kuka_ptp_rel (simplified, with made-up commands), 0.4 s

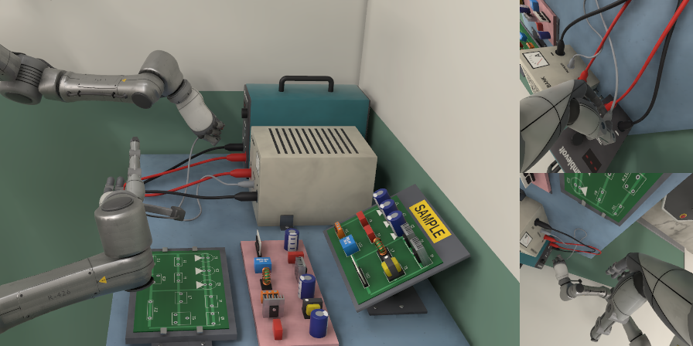R joints 16 13 -14 88 -82 80 -64, 516 19 224, 6 88 47, -26 47 -84, 104, tips 9 -10 133, 25 112 135, 7 113 135, -11 113 131. L joints 21 46 -23 98 23 -65 -58, 693 486 121, 50 70 -51, -43 71 56, 2, tips 18 -39 122, 18 -65 124, 7 -49 67, -11 -46 60. Torso joints 820. Base. Camera 604 -1140 723, 12 91 -40, 99 -11 4

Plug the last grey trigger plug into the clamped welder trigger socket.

L: PTP_REL {A1 7.01, A2 4.96, A3 -6.62, A4 -8.62, A5 14.39, A6 4.06, A7 -20.57}
L: GRIP(0.0)
L: SET_thumb({thumb_x -1.0, thumb_y 0.7, thumb_z -1.0})
